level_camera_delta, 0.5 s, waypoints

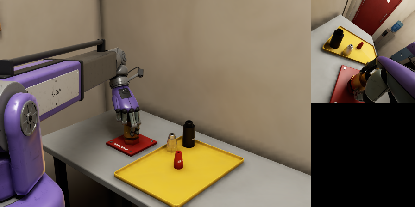R -85 623 1283, 0 100 0, 38 0 -92, 43, tips 16 17 122, 24 75 123, 7 76 124, -7 29 65, -17 31 57. Base. Camera 1483, 0 39 92, 100 1 0

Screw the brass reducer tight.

R500501501500378500516t499494500i500509500m500509499r499499505l499500505 B501500500
